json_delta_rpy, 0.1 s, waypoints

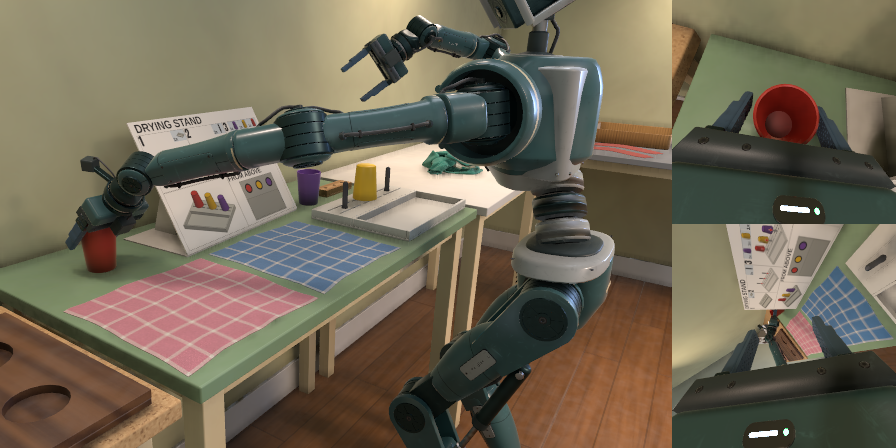R 450 -21 346, 49 64 -59, -44 -41 -80, 75. L 676 567 64, 71 1 -70, 0 -100 -2, 83. Base. Camera -258 1165 436, 51 -80 -31, -84 -54 3

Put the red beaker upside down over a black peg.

{"right": {"position": {"x": 0.2, "y": -1.2, "z": -0.2}}, "left": {"position": {"x": 0.0, "y": 0.8, "z": 0.1}, "rotation": {"roll": -0.1, "pitch": 0.0, "yaw": -0.1}, "grip": 0.35}, "base": {"forward": -0.1, "left": 0.2, "turn_left": 0.0}}
